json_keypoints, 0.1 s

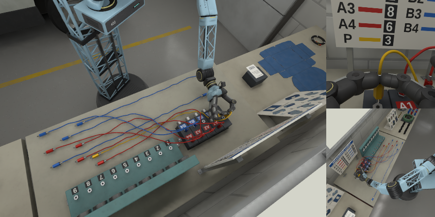R 941 -61 139, 81 -58 -3, -58 -81 1, 0, tips 0 -14 159, 30 93 177, 0 9 161, -30 93 177. Base. Camera 796 -588 907, -19 40 -89, 84 54 6
{"arm": {"points": [842.8, 8.1, 142.5, 946.4, -53.3, 138.8, 934.8, -69.6, 139.0], "thumb": [0.0, -13.6, 158.8], "index": [30.3, 93.2, 177.1], "middle": [0.0, 8.5, 161.3], "ring": [-30.3, 92.6, 176.8]}, "base": [0.0, 0.0, 0.000]}

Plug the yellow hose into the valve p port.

{"arm": {"points": [842.5, 8.0, 134.0, 946.0, -53.3, 130.1, 934.4, -69.6, 130.3], "thumb": [0.0, -1.7, 151.4], "index": [30.3, 93.4, 176.7], "middle": [0.0, -10.5, 149.1], "ring": [-30.3, 93.5, 176.4]}}
